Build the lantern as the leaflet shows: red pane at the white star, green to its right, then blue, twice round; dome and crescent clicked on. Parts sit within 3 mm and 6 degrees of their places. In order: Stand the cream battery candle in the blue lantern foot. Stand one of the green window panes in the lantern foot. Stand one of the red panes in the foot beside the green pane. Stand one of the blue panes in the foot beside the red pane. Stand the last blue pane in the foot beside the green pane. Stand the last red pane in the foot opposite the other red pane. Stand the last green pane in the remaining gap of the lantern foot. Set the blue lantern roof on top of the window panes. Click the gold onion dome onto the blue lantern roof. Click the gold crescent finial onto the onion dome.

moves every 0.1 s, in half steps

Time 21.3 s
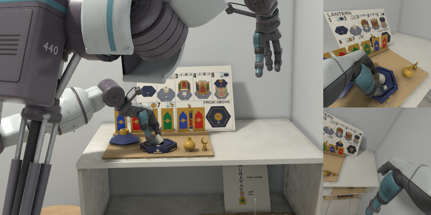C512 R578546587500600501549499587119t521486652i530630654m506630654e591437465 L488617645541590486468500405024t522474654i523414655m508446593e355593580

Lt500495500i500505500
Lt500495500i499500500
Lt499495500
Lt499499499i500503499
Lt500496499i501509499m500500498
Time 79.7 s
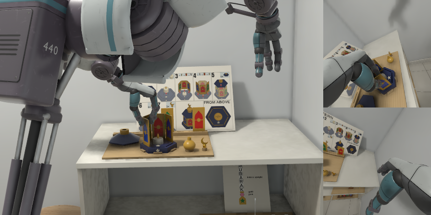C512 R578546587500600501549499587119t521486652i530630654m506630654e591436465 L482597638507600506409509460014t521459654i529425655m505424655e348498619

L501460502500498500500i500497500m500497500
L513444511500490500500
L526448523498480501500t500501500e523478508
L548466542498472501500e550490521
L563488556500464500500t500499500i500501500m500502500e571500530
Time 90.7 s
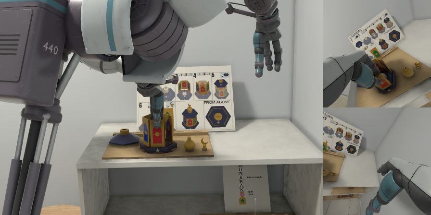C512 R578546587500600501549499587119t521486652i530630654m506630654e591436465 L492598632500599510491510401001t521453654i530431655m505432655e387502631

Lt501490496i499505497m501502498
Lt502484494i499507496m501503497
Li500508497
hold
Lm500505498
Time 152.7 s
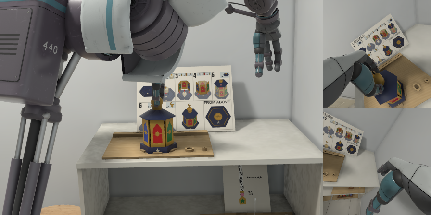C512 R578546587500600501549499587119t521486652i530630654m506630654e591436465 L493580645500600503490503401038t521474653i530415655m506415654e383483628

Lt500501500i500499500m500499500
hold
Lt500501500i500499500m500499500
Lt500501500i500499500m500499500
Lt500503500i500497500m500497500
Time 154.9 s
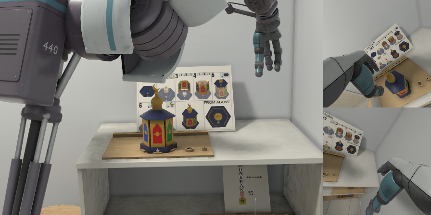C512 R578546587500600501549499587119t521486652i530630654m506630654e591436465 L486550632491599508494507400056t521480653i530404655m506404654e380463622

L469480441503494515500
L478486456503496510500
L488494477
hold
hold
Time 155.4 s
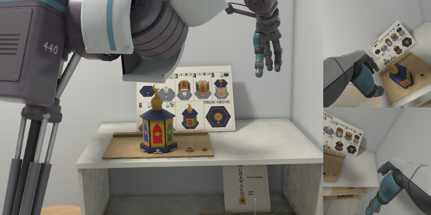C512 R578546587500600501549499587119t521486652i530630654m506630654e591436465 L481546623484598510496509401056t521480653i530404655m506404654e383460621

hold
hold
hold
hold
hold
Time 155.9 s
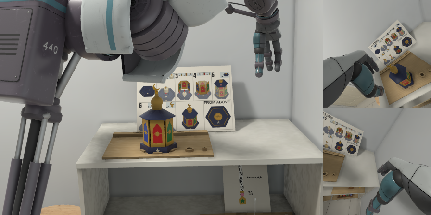C512 R578546587500600501549499587119t521486652i530630654m506630654e591436465 L481546623483598509496509400056t521480653i530404655m506404654e383460621

hold
hold
hold
hold
hold
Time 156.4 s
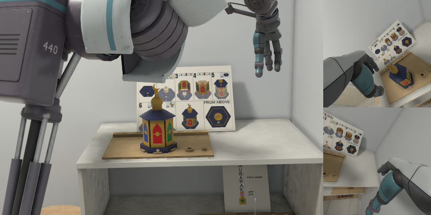C512 R578546587500600501549499587119t521486652i530630654m506630654e591436465 L481547623483598509496509400056t521480653i530404655m506404654e383460621

done
